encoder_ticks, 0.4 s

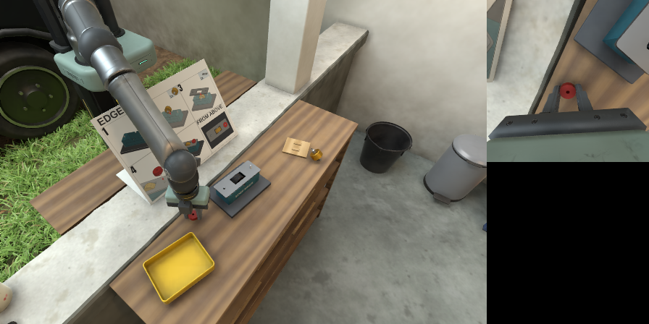R joints 24 81 16 43 -19 58 -133, 709 -215 17, 0 0 -100, 85 53 0, 29. Torso joints 566. Base. Camera 1079 -460 732, -40 53 -75, 80 60 0
2317,2970,2233,2537,1830,2707,540,29,566,0,0,2048

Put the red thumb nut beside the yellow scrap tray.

2318,2969,2233,2539,1830,2705,540,69,566,0,0,2048
